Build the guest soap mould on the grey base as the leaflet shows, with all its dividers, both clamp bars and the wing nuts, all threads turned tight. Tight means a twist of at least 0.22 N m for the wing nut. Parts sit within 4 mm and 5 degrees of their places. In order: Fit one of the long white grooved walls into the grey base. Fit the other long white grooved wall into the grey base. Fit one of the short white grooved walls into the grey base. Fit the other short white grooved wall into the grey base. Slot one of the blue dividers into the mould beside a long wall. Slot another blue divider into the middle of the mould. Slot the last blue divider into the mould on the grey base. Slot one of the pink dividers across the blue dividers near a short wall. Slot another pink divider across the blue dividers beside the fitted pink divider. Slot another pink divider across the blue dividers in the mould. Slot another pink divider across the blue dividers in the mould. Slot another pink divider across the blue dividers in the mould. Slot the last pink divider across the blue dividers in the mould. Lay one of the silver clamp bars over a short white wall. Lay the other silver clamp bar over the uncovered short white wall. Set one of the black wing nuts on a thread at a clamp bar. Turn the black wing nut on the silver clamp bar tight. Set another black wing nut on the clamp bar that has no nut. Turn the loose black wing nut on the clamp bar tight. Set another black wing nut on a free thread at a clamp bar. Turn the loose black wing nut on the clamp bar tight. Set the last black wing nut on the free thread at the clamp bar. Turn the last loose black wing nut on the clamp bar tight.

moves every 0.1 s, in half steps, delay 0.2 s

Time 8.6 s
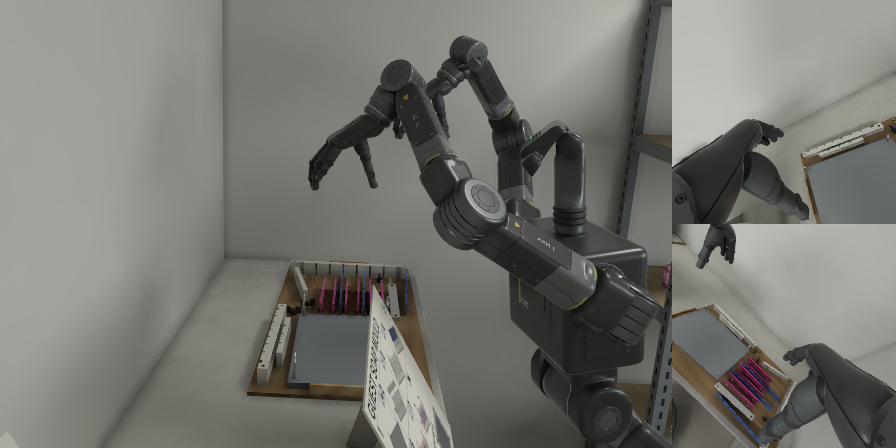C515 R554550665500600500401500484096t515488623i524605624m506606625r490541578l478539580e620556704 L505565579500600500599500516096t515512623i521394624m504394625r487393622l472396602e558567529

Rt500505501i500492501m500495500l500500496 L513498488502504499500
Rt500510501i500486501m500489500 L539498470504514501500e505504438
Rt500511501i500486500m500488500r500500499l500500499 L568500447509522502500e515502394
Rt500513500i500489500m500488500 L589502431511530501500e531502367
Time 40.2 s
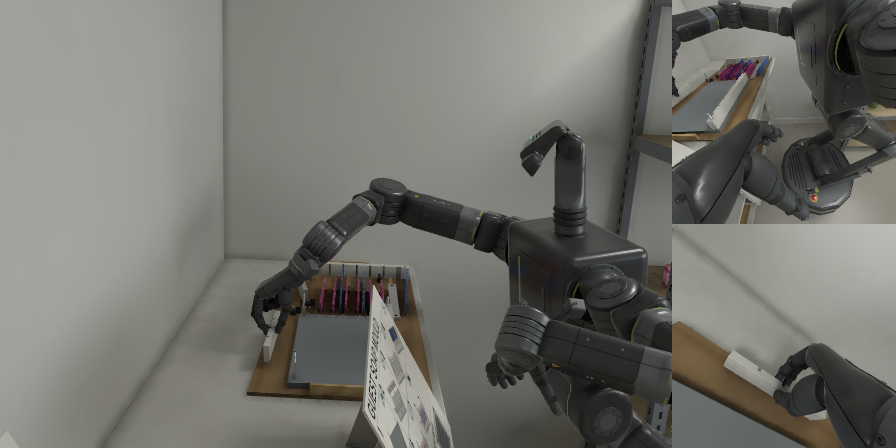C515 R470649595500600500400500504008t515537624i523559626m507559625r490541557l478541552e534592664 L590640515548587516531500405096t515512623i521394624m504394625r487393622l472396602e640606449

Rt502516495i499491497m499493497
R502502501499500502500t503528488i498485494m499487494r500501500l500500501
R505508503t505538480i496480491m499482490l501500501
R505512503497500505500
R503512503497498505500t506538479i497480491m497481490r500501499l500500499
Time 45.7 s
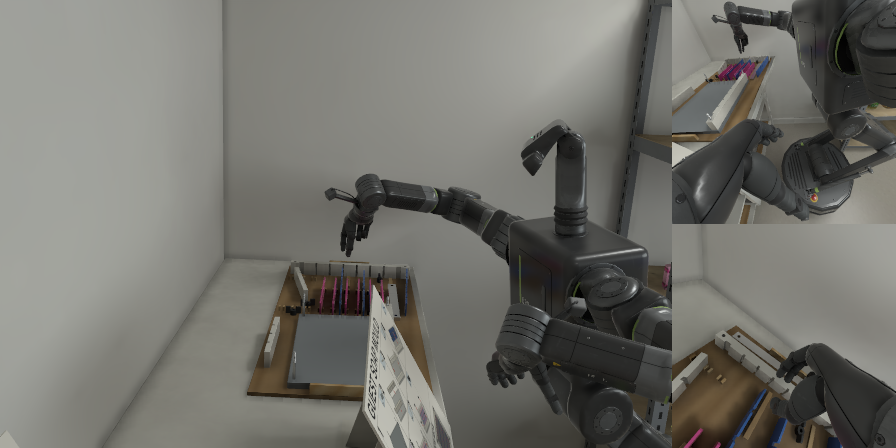C515 R513640715487599499492500600029t515525625i524569625m506569625r490540566l479539559e593607721 L590640515548587515531500405096t515512623i521394624m504394625r487393622l472396602e640606449

R503518510
R500504500
hold
hold
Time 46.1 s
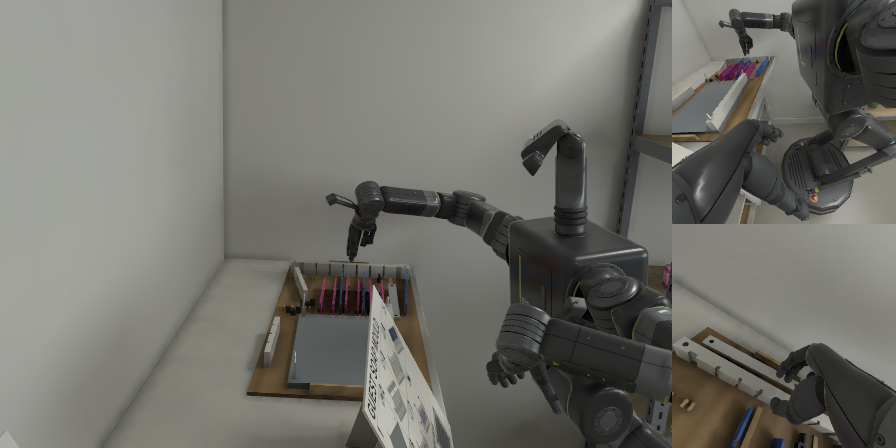C515 R516646722486599500505501600029t515525625i524569625m506569625r490540566l479539559e596609721 L590640515548587515531500405096t515512623i521394624m504394625r487393622l472396602e640606449

hold
hold
R497498497
R496498495
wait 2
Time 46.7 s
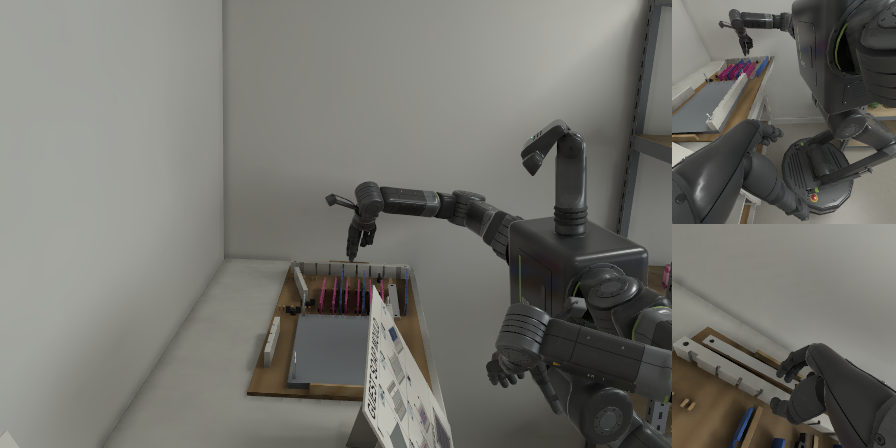C515 R516646722486599500504500600029t515525625i524569625m506569625r490540566l479539559e596609721 L590640515548587515531500405096t515512623i521394624m504394625r487393622l472396602e640606449

hold
R499510498
R499522496501500502500
R499530498
R499526498
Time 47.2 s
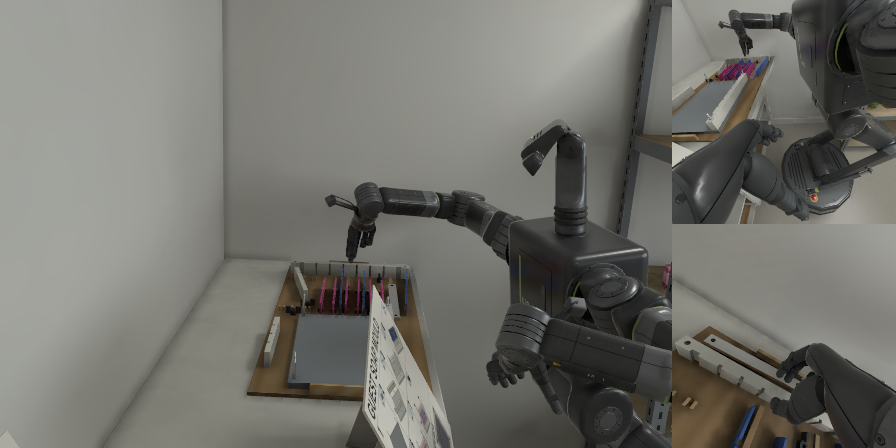C515 R516647722486599500504500600029t515525625i524569625m506569625r490540566l479539559e595608721 L590640515548587515531500405096t515512623i521394624m504394625r487393622l472396602e640606449

R500520500
R500514500t500504500i500497500m500497500
R500508500t500506500i500495500m500495500
Rt500506500i500495500
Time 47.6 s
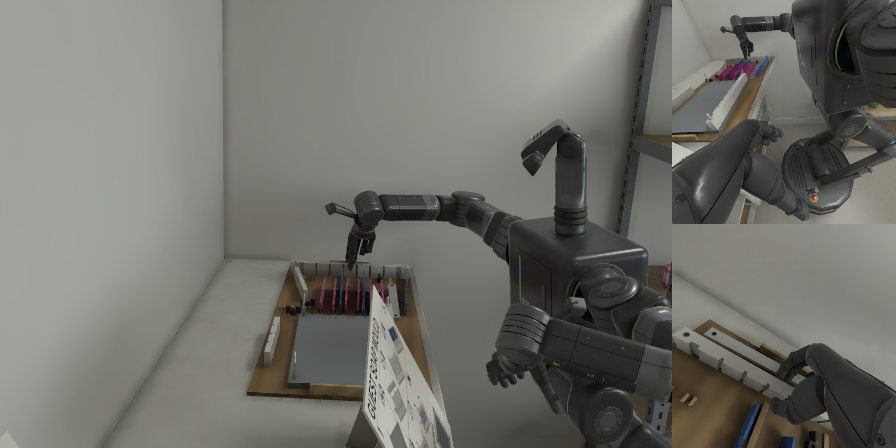C515 R516652722486599500504500600029t515525625i524569625m506569625r490540566l479539559e596609721 L590640515548587515531500405096t515512623i521394624m504394625r487393622l472396602e640606449

R499500498t500505500i500494500m500495500
Rt500505500i500497500m500495500
Rt500501500m500499500
Rt500506498i499497499m500498499r500500499
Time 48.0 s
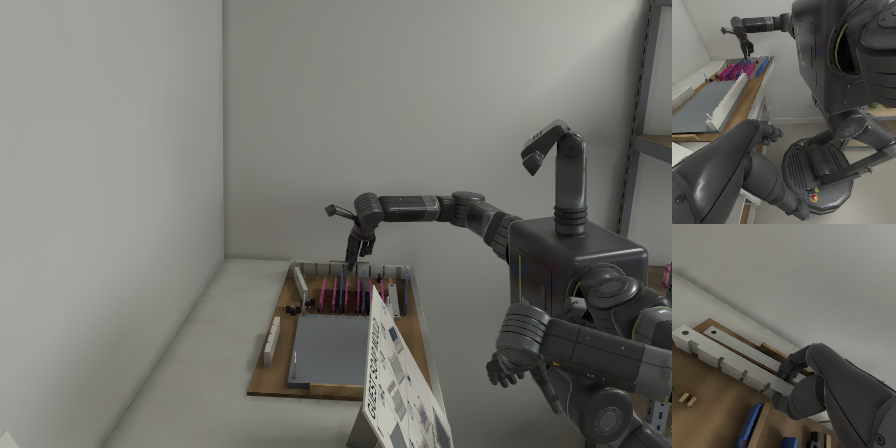C515 R516653722485599500505500600018t515531625i524563626m506564626r490540566l479539559e596609721 L590640515548587515531500405096t515512623i521394624m504394625r487393622l472396602e640606449

Rt501510497i499494498m500496498r500500497l500500498
Rt501513496i499493498m500494498
Rm500494497r500500497l501500497
R498496501r500500497
R499492504r500500497l501501498
R500478506t501511496m499495498r500500497l500500498
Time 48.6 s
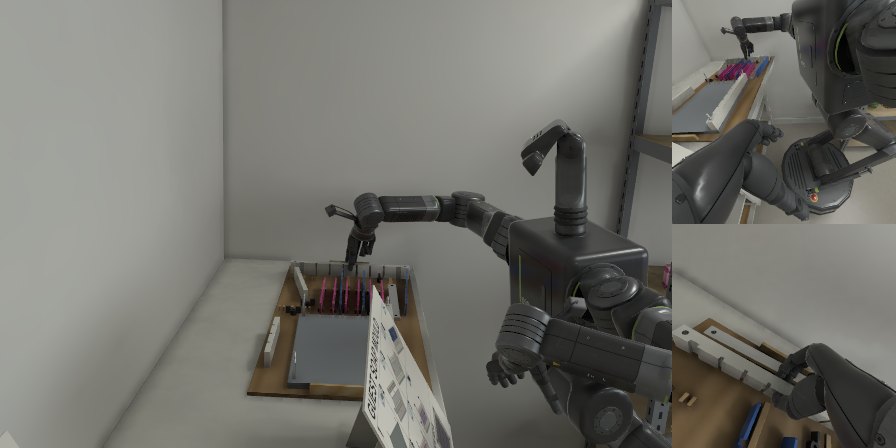C515 R516653722486599500505500600016t515533624i524563626m506563625r490540563l479539557e596609721 L590640515548587515531500405096t515512623i521394624m504394625r487393622l472396602e640606449

R501460504
R499436496502494499500r500500497l500500498
R496410485502488499500
R490406459500478500500
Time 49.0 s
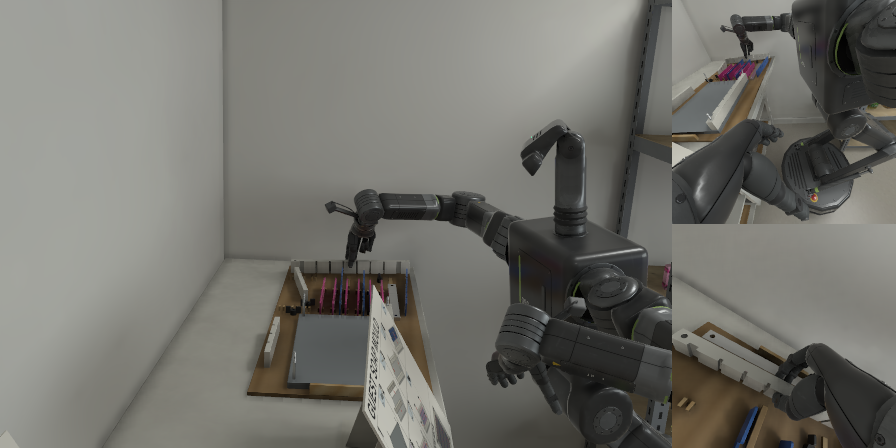C515 R516650723486599500505500600016t515532624i524563626m506563625r490540560l479540554e596609721 L590640515548587515531500405096t515512623i521394624m504394625r487393622l472396602e640606449

R486422427500468500500m500495498r499501498l500501498
R480446402500462500500
R477462390500462500500
R474472387500462500500r500502499l500501499
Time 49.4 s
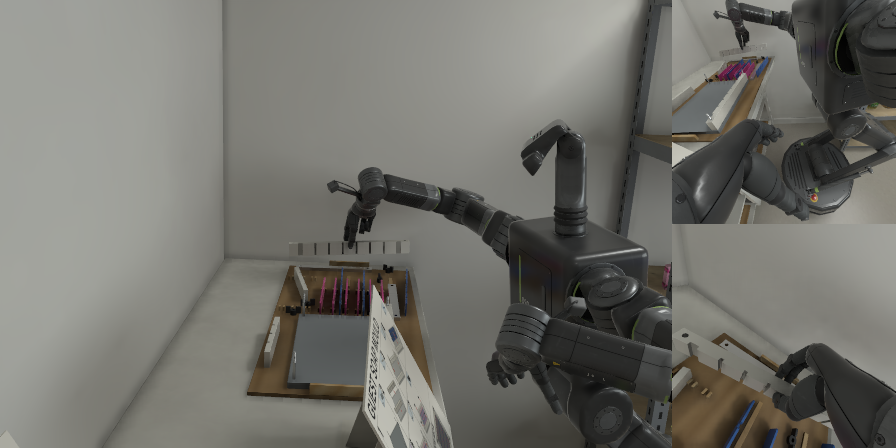C515 R514634716486599499491500600016t515532624i524563626m506563625r490540557l479540552e593607721 L590640515548587515531500405096t515512623i521394624m504394625r487393622l472396602e640606449

R476480386500460500500
R475486384500460500500e452472478
R475490384500460500500e454468476
R475492384500462500500
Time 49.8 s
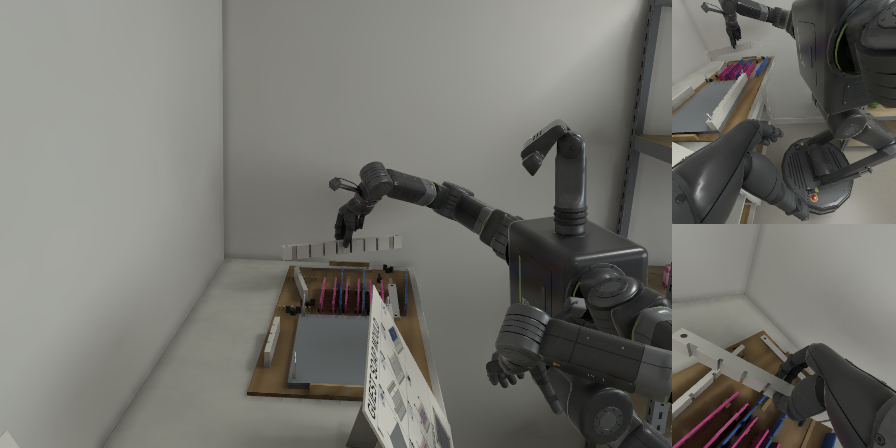C515 R509628694487599496465499594016t515532624i524563626m506563625r490542556l478542551e584603718 L590640515548587515531500405096t515512623i521394624m504394625r487393622l472396602e640606449

R475494384498460501500
R475494382498460501500
R476496386498462501500
R476498386500462500500e443470454
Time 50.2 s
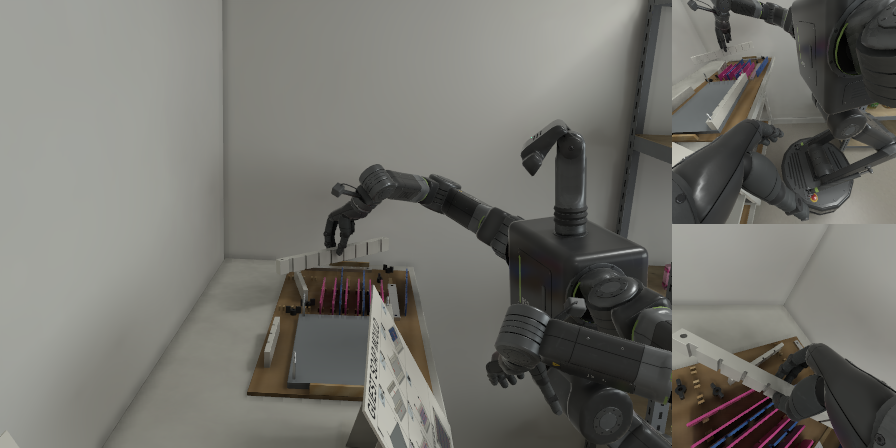C515 R503627671488599492441499581016t515532624i524563626m506563625r490543556l478542551e574597713 L590640515548587515531500405096t515512623i521394624m504394625r487393622l472396602e640606449

R476498386500460500500
R476496386500460500500
R477496384498460499500
R476496386498462501500
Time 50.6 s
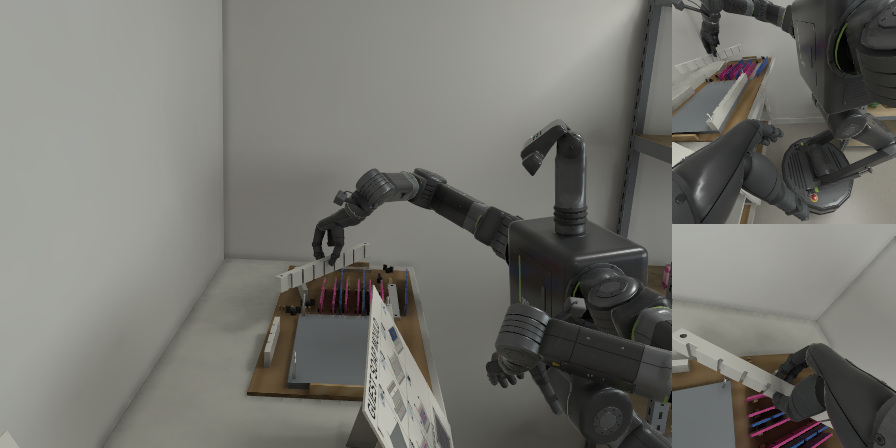C515 R498627649491599490422499563016t515532624i524563626m506563625r490543556l478542551e562591705 L590640515548587515531500405096t515512623i521394624m504394625r487393622l472396602e640606449

R476496386498462501500e451482439
R476496386498460501500
R476496386500460500500
R476498388501462502500
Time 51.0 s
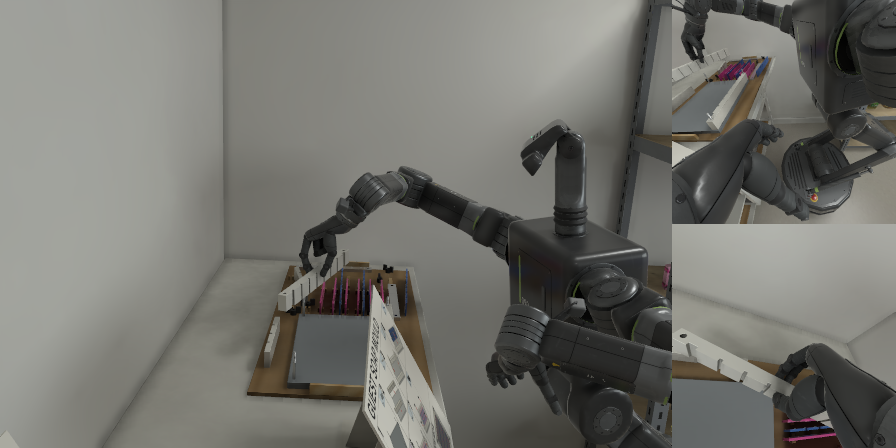C515 R492627626495599487408500540016t515532624i524563626m506563625r490543556l478542551e551589693 L590640515548587515531500405096t515512623i521394624m504394625r487393622l472396602e640606449

R478500392499464502500
R483508409498468501500e469502442
R488520437498474501500e478508460
R492522465498484501500t502511497i498493497e488510479
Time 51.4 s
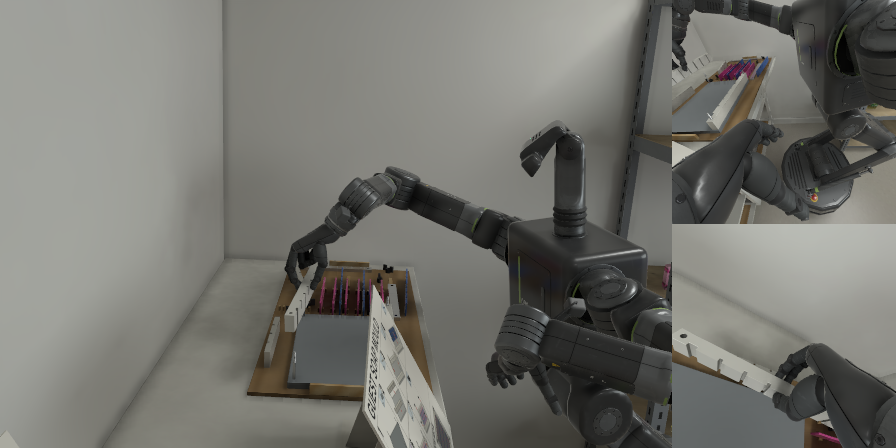C515 R487627603498599487401500514016t515532624i524563626m506563625r490543556l478542551e542587680 L590640515548587515531500405096t515512623i521394624m504394625r487393622l472396602e640606449

Re497506497
R500498500499498502500
hold
R503498503
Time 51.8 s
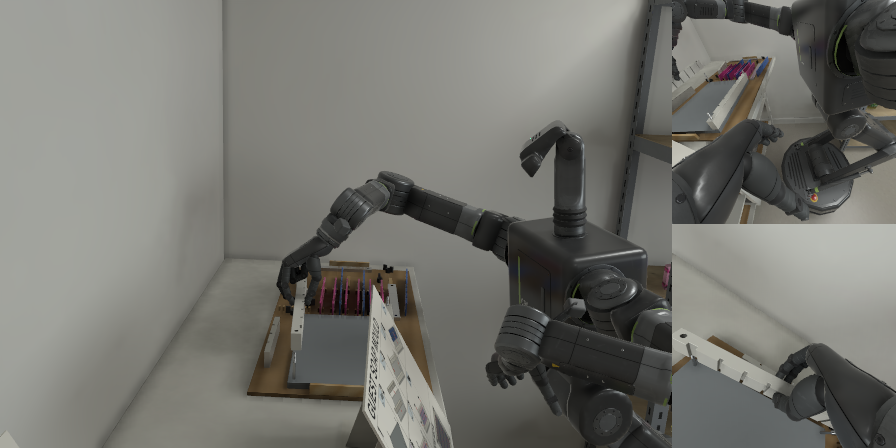C515 R484631593500599486400501502016t515532624i523562625m506563625r490543556l478542551e538589674 L590640515548587516531500405096t515512623i521394624m504394625r487393622l472396602e640606449

hold
hold
R501496504
R502494508
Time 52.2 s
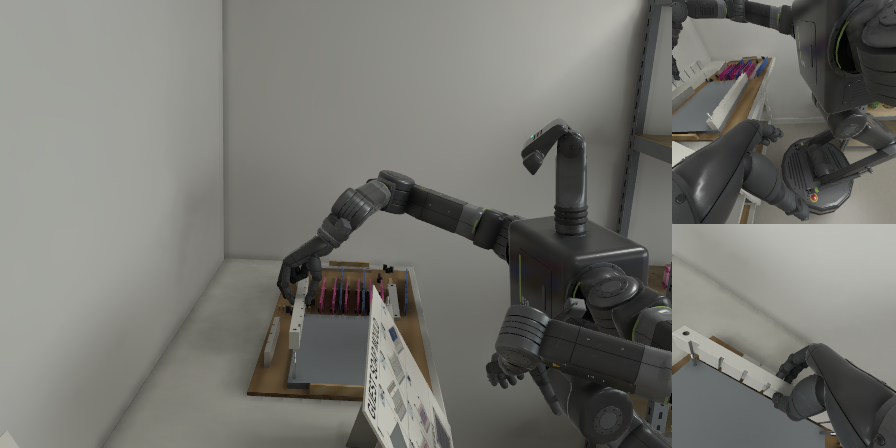C515 R485631594500599486400500501016t515532624i523563625m506563625r490543556l478542551e539588674 L590640515548586516531500405096t515512623i521394624m504394625r487393622l472396602e640605449

hold
hold
hold
R503502503
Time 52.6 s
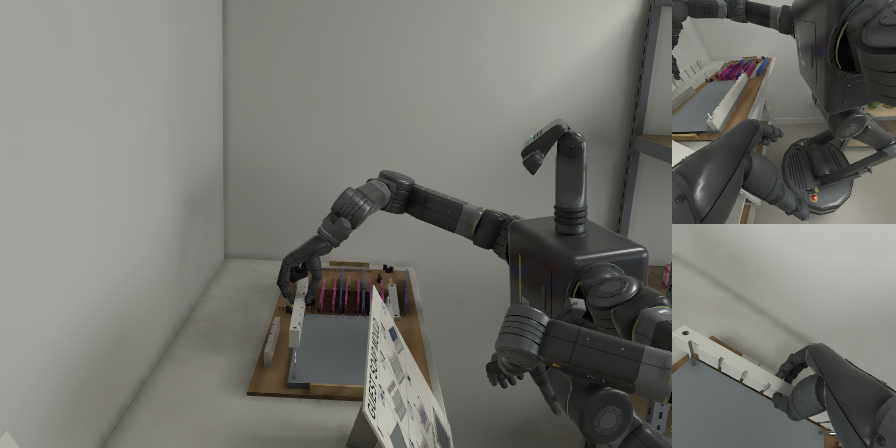C515 R485631594500599486400500501016t515532624i523563625m506563625r490543556l478542551e539588675 L590640515548587516531500405096t515512623i521394624m504394625r487393622l472396602e640605449

R503508503498500499500
R504514505
R501512504
R501506504498500501500
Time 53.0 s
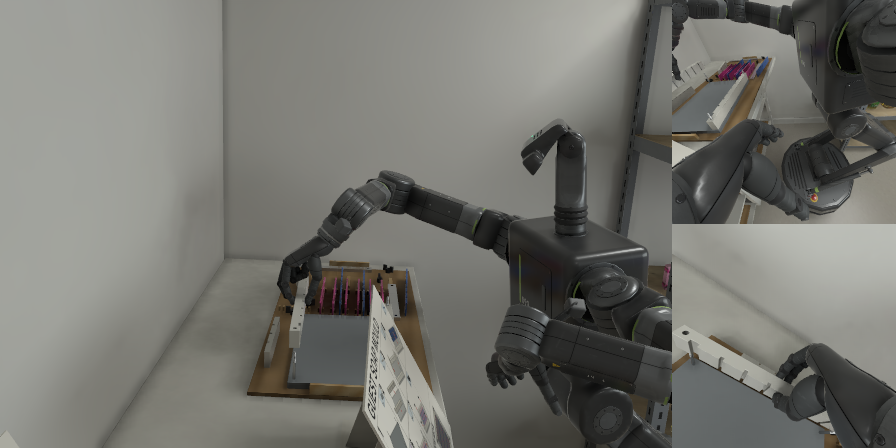C515 R485632595500599486400500502016t515532624i523563625m506563625r490543556l478542551e539589675 L590640515548587516531500405096t515512623i521394624m504394625r487393622l472396602e640605449

hold
hold
hold
hold
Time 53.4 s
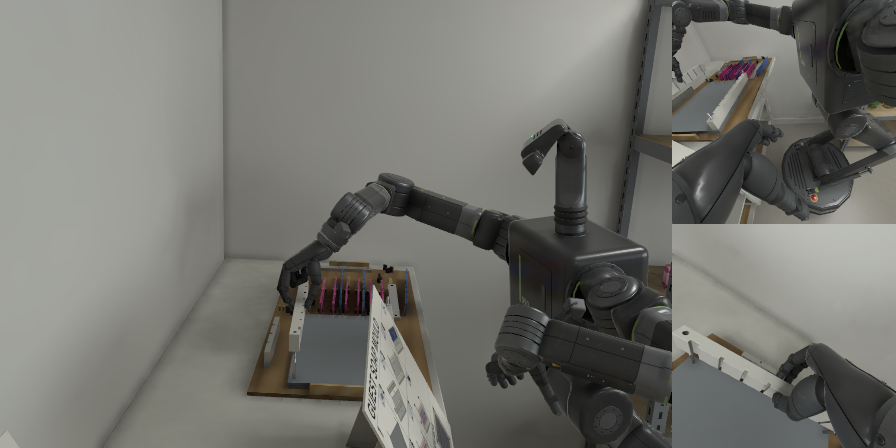C515 R485634595500599484400501502016t515532624i523563625m506563625r490543556l478542551e539590676 L590640515548587516531500405096t515512623i521394624m504394625r487393622l472396602e640605449

R502498501
hold
R504498501
R502498501
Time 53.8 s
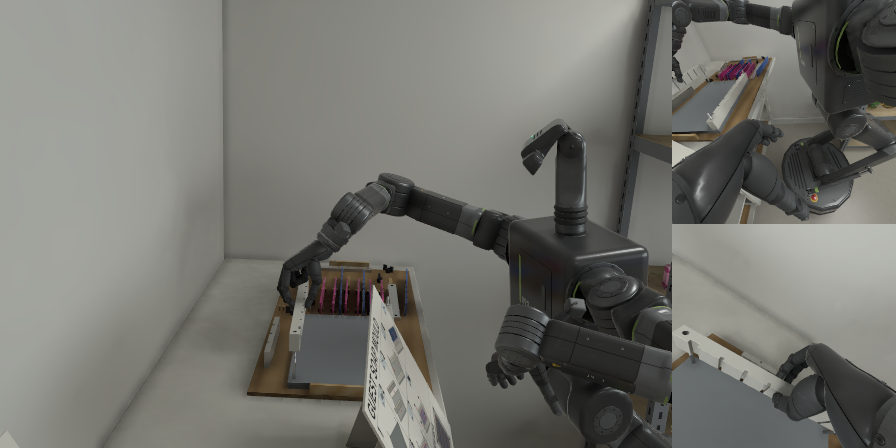C515 R485634595500599484400501502016t515532624i523563625m506563625r490543556l478542551e539590676 L590640515548587516531500405096t515512623i521394624m504394625r487393622l472396602e640605449

hold
hold
hold
hold
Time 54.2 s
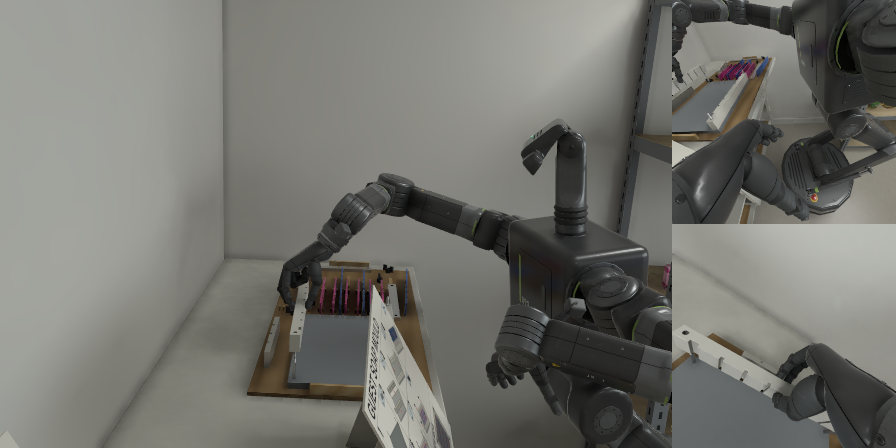C515 R485634595500599485400501502016t515532624i523563625m506563625r490543556l478542551e539591676 L590640515548587516531500405096t515512623i521394624m504394625r487393622l472396602e640605449

R502498501
R502502501502502499500t501511497i500494499
R502506501
R501510502
R501508502
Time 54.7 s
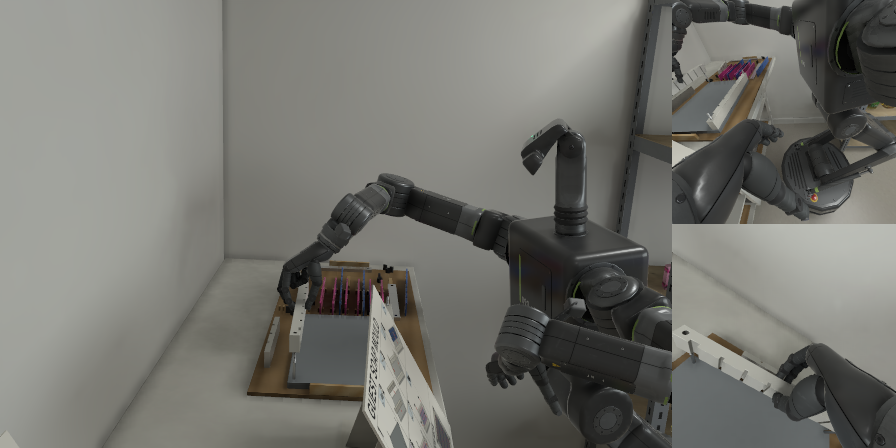C515 R485635595500599485400501502016t515532624i524563625m506563625r490543556l478542551e539591676 L590640515548587516531500405096t515512623i521394624m504394625r487393622l472396602e640605449

hold
hold
hold
R502496501499500502500
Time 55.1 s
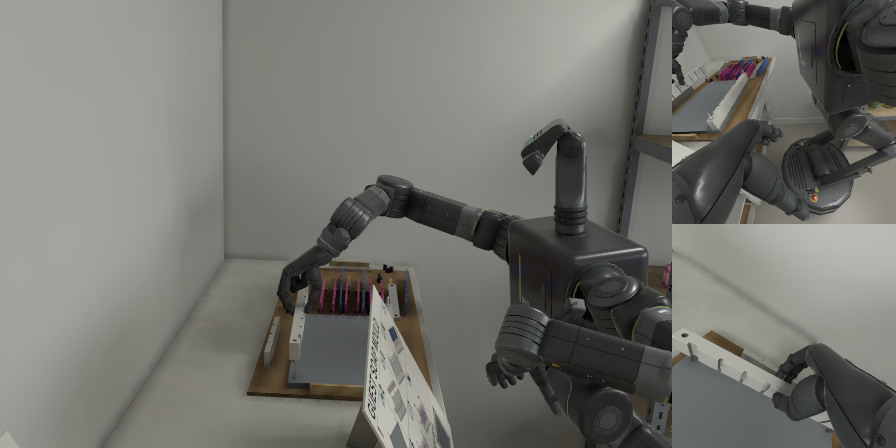C515 R485637595501599485400501502016t515532624i524563626m506563625r490543556l478542551e538592676 L590640515548587516531500405096t515512623i521394624m504394625r487393622l472396602e640605449

R504498501
R504500501499502502500
hold
R503498503498500501500
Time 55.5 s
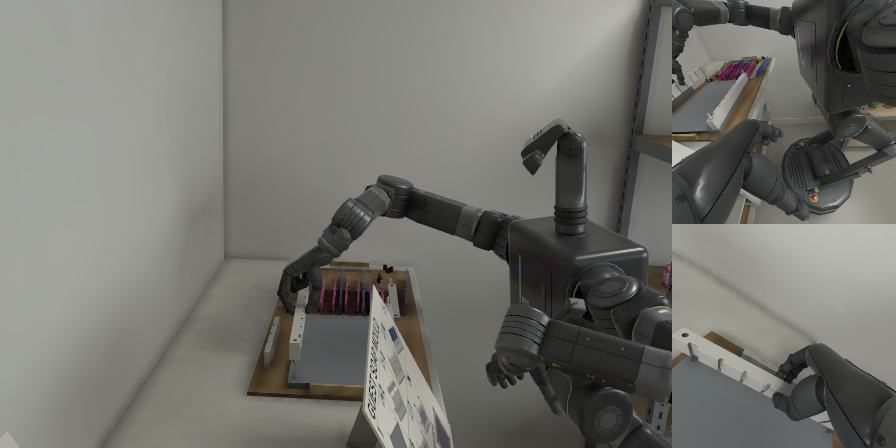C515 R485637594500599485400500502016t515532624i524563626m506563625r490543556l478542551e538592676 L590640515548587516531500405096t515512623i521394624m504394625r487393622l472396602e640605449

R501498504
hold
hold
hold
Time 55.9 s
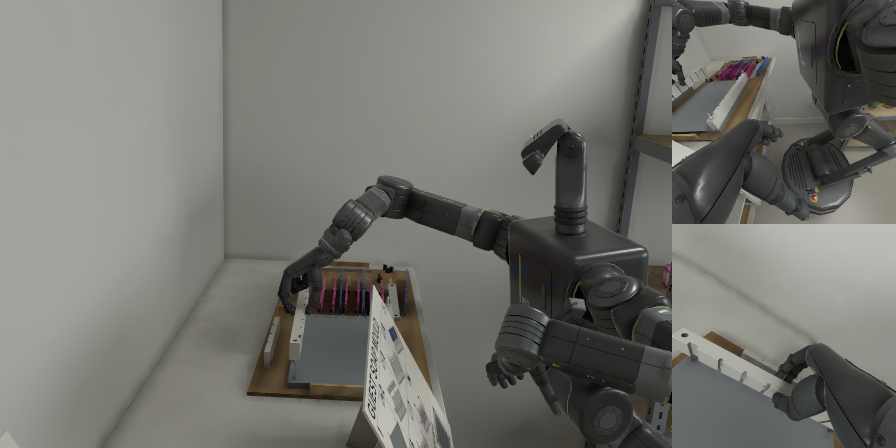C515 R485638594499599484400500503016t515532624i524563626m506563625r490543556l478542551e539592676 L590640515548587516531500405096t515512623i521394624m504394625r487393622l472396602e640605449

R501506502498500501500
R501516504
R501522504498500501500
R501518504498500501500
hold
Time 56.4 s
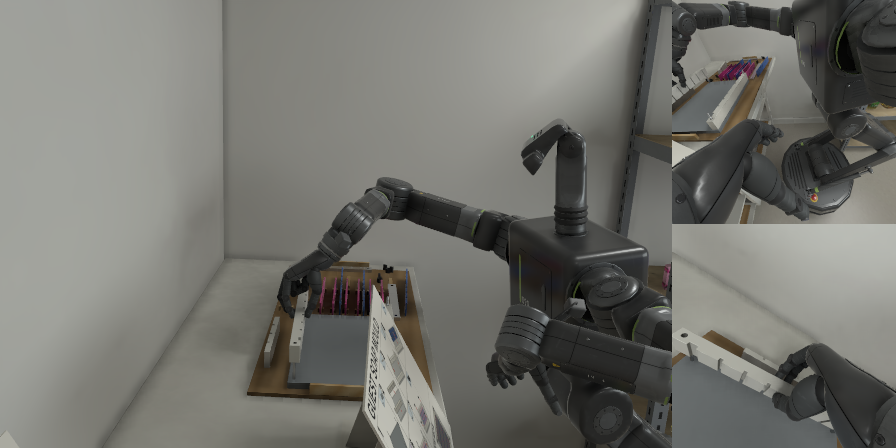C515 R485640595499599483400499503016t515532624i524563626m506563625r490543556l478542551e539593677 L590640515548587516531500405096t515512623i521394624m504394625r487393622l472396602e640605449

hold
hold
R503492503496500501500
R503488503494502500500
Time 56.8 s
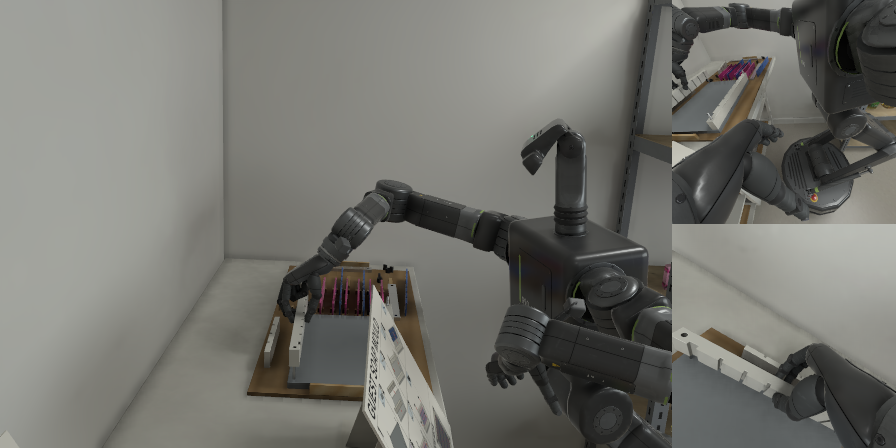C515 R485642595499599483400499503016t515532624i524563626m506563625r490543556l478542551e539595677 L590640515548587516531500405096t515512623i521394624m504394625r487393622l472396602e640605449

hold
hold
R502498501
R501500504
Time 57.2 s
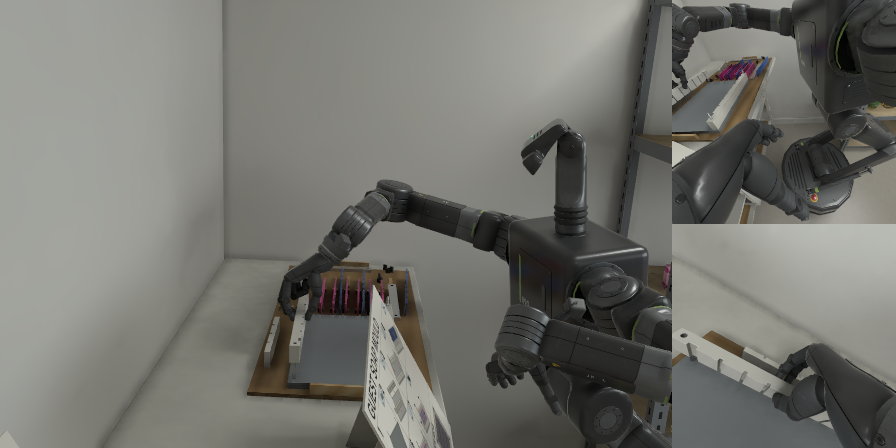C515 R485641595499598480400500504016t515532624i524562626m506563625r490543556l478542551e539595678 L590640515548587516531500405096t515512623i521394624m504394625r487393622l472396602e640605449

hold
hold
R500498500
hold
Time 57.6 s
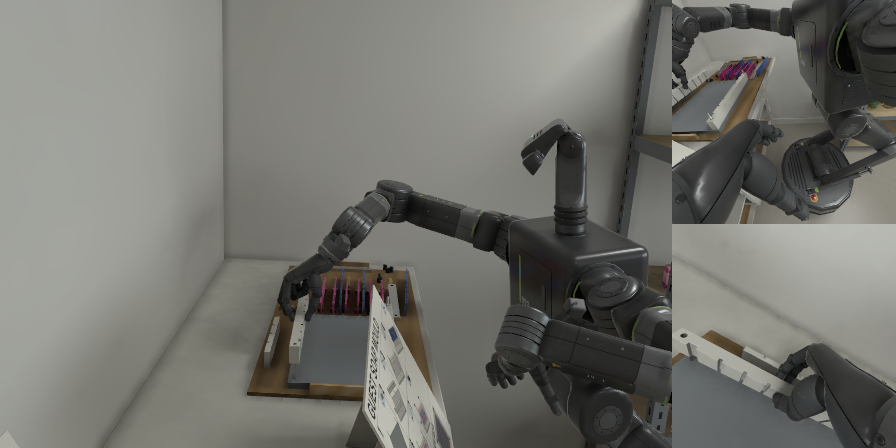C515 R485641595499598480400500504016t515532624i524563626m506563625r490543556l478542551e539595678 L590640515548587516531500405096t515512623i521394624m504394625r487393622l472396602e640605449

R502500499
R503500503i499493497
hold
hold
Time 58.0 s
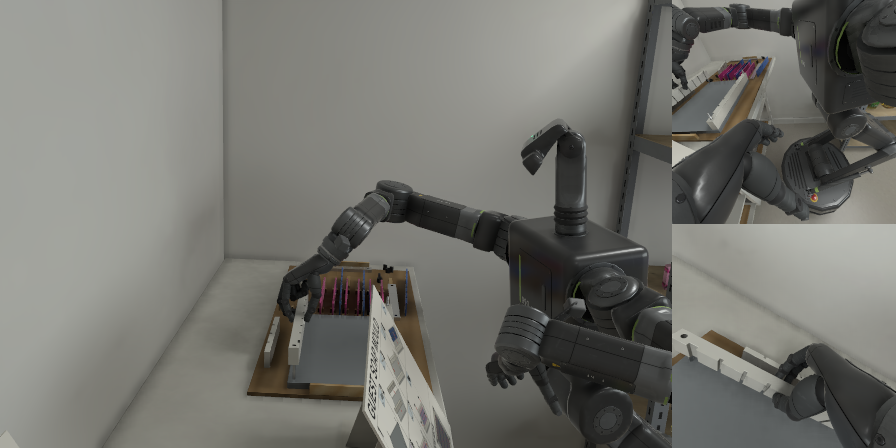C515 R485642595499598480400500504016t515532624i524562626m506563625r490543556l478542551e539595678 L590640515548587516531500405096t515512623i521394624m504394625r487393622l472396602e640605449

hold
R502490499502500499500
R502486499506502498500
hold
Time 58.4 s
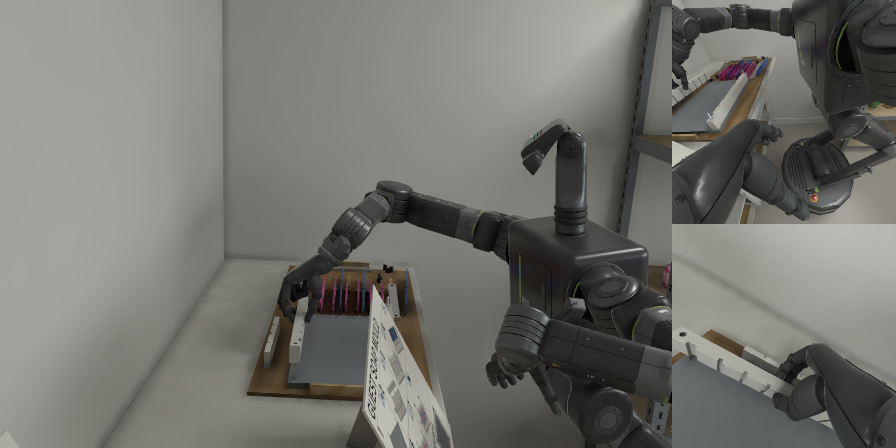C515 R485642595499598480400500504016t515532624i524562625m506563625r490543556l478542551e539596678 L590640515548587516531500405096t515512623i521394624m504394625r487393622l472396602e640605449

R502492501
R503494503
R501494504t503511497i499494499
R499496502
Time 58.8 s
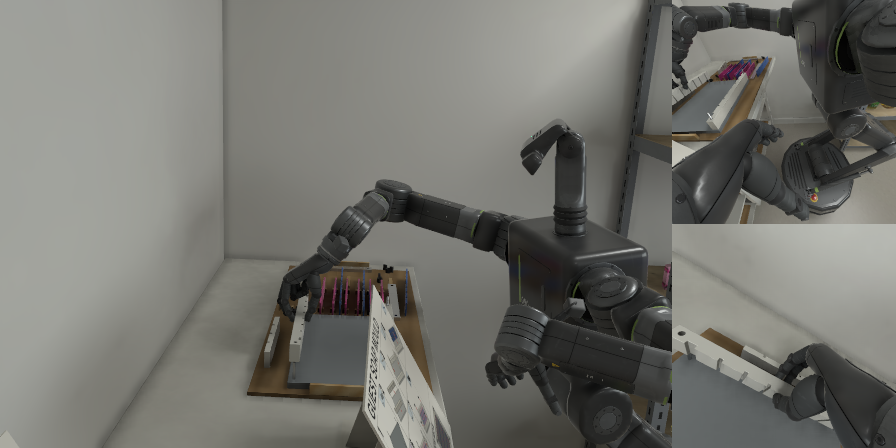C515 R485642595500599483400501505016t514532624i524562625m506563625r490543556l478542551e538595677 L590640515548586516531500405096t515512623i521394624m504394625r487393622l472396602e640605449

R498496501
R502498499
R504498499
hold
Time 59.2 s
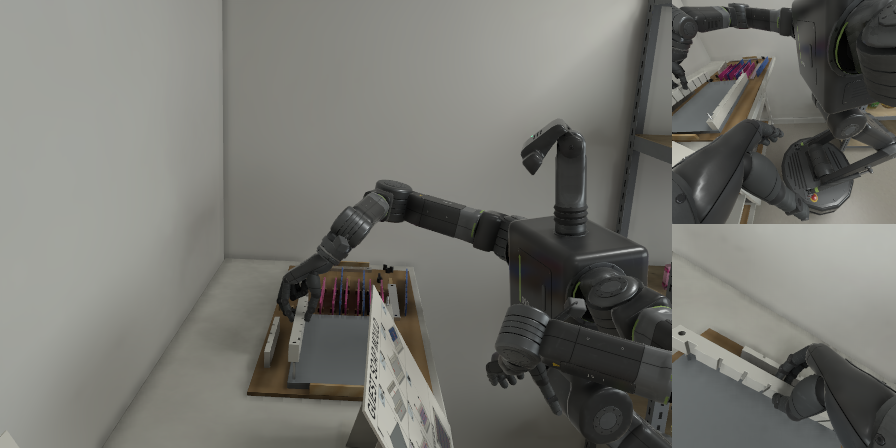C515 R485642595499599483400500505016t515531624i524562625m506563625r490543556l478542551e538595677 L590640515548587516531500405096t515512623i521394624m504394625r487393622l472396602e640605449

R502500501
hold
hold
hold
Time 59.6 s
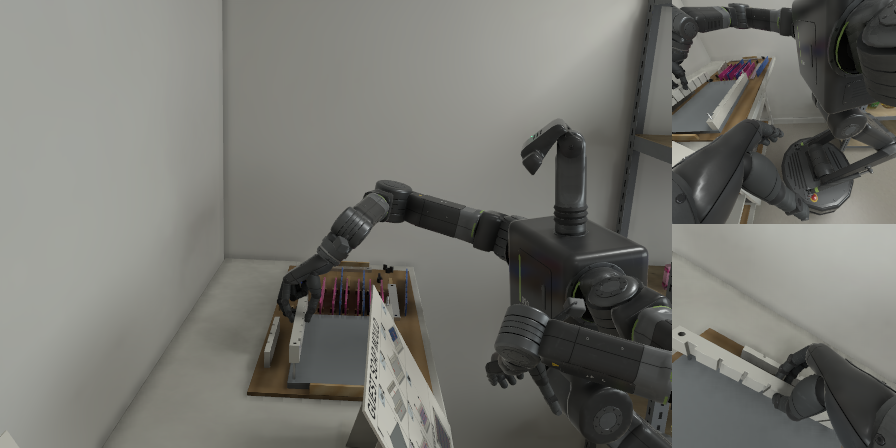C515 R485642595500598483400500505016t514531624i524562625m506563625r490543556l478542551e538595677 L590640515548587516531500405096t515512623i521394624m504394625r487393622l472396602e640605449

R502490501504500501500
R502484499509502502500
R502488501
Re498492494
R501500504
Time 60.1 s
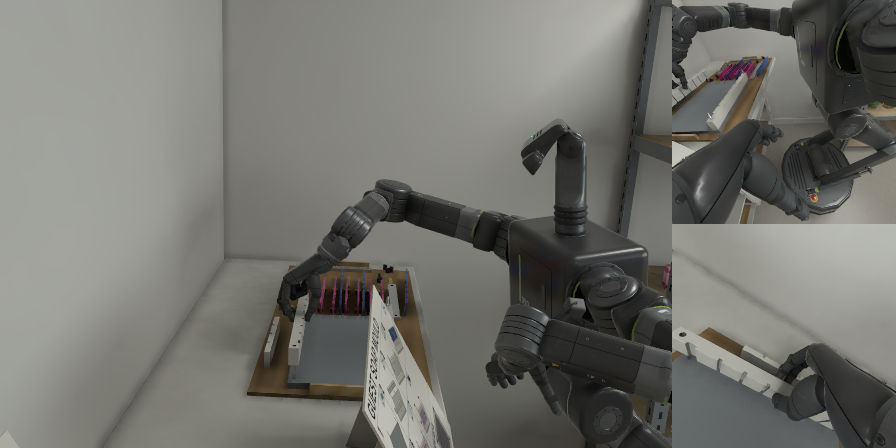C515 R485641595499599485400500505016t515531624i524562625m506563625r490543556l478542551e538594676 L590640515548587516531500405096t515512623i521394624m504394625r487393622l472396602e640605449

R499500502
hold
R500498500
R502498499
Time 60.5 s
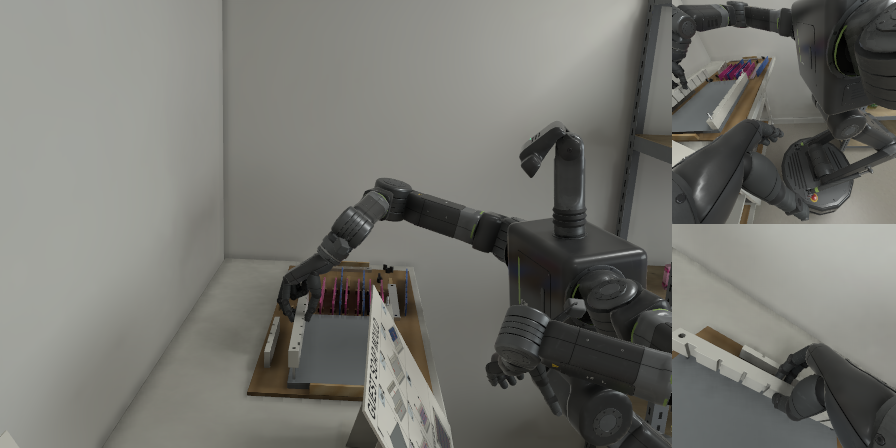C515 R485641595499599487400500505016t515531624i524562625m506563625r490543556l478542551e538593675 L590640515548587516531500405096t515512623i521394624m504394625r487393622l472396602e640606449

R504498501
R503500503
hold
hold
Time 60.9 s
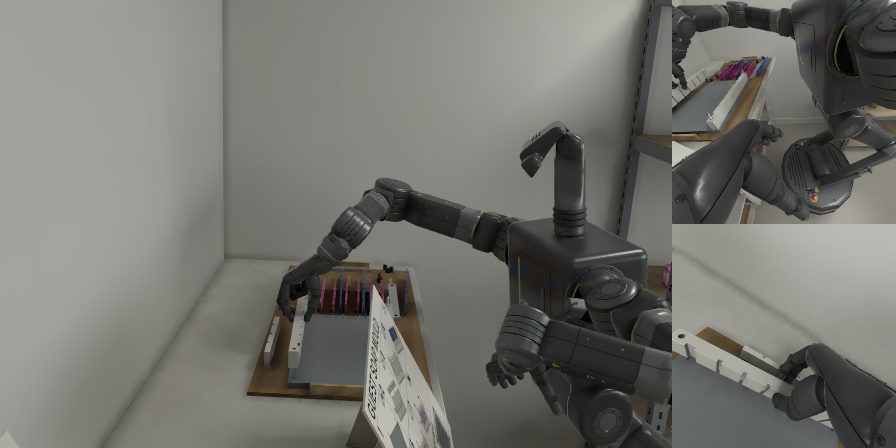C515 R485642594499599487400500505016t515531624i524562625m506563625r490543556l478542551e538593675 L590640515548587516531500405096t515512623i521394624m504394625r487393622l472396602e640606449

hold
R501492504498500501500
R502488506494498502500
R502490506
R502496506
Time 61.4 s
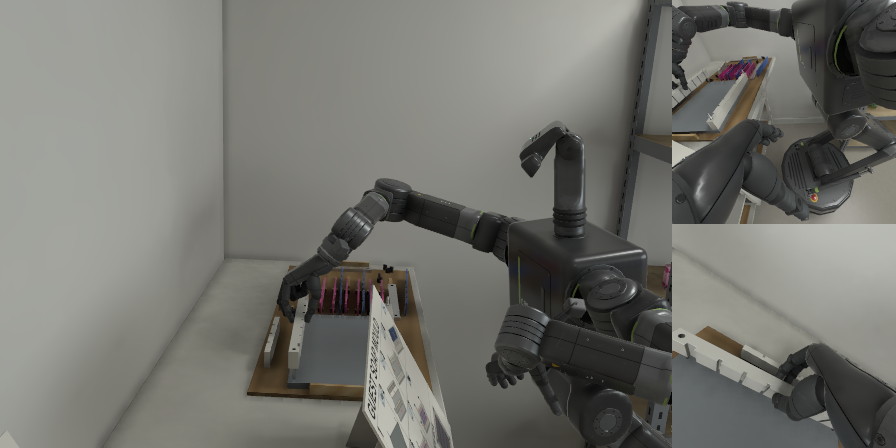C515 R485642595499599486400500505016t515531624i524562625m506563625r490543556l478542551e538594675 L590640515548587516531500405096t515512623i521394624m504394625r487393622l472396602e640606449

R499500504
R499500502
R500498500
R502498499
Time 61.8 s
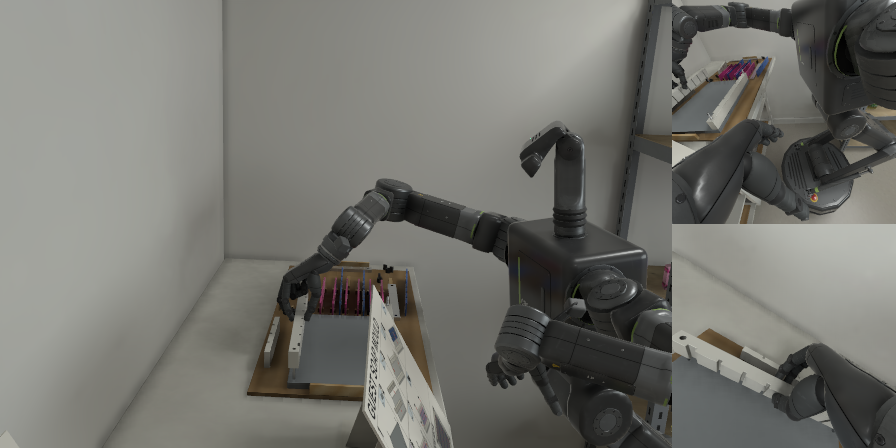C515 R484641595498599484400499504016t515531624i524562626m506563625r490543556l478542551e538594676 L590640515548587516531500405096t515512623i521394624m504394625r487393622l472396602e640606449

R504500501
R505500503
R503500503
R501500504
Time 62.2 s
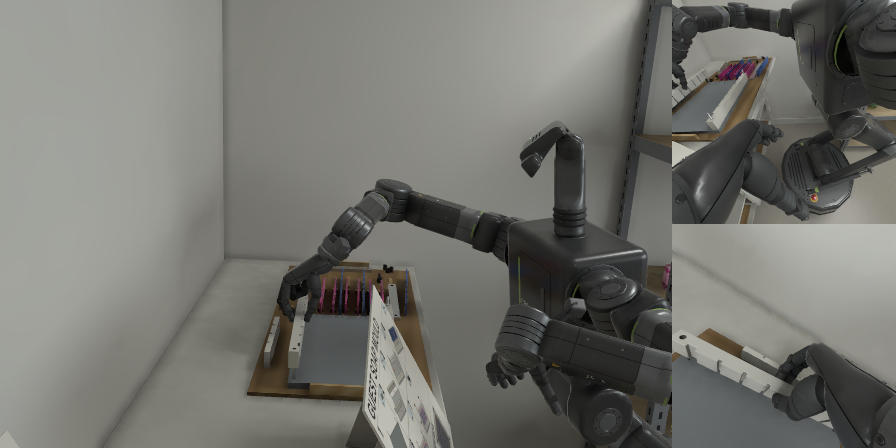C515 R485642595498599484400499505016t515531624i524562626m506562625r490543556l478542551e538594676 L590640515548587516531500405096t515512623i521394624m504394625r487393622l472396602e640606449

hold
hold
R501496502
hold
